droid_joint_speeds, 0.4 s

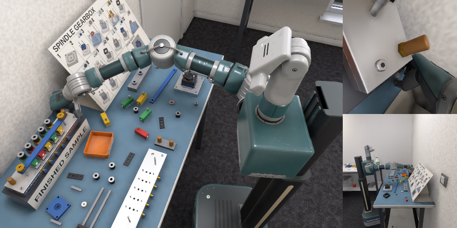R joints 98 22 -116 52 -101 45 -161, 788 -180 17, 9 -32 -94, 96 28 0, 14, tips 15 26 124, 15 67 126, 6 43 75, -10 40 66, -21 39 60. Torso joints 600. Base. Camera 289 492 915, 5 -61 -79, -100 -9 0

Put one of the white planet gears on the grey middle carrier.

[-0.01, -0.01, 0.00, -0.02, 0.01, 0.00, -0.01, 0.88, 0.000, 0.008, 0.000, 0.000, -0.007, 0.000, 0.000, 0.000, 0.000, 0.000, 0.000, 0.000, 0.000, 0.000, 0.000, 0.000, 0.000, 0.000, 0.000]
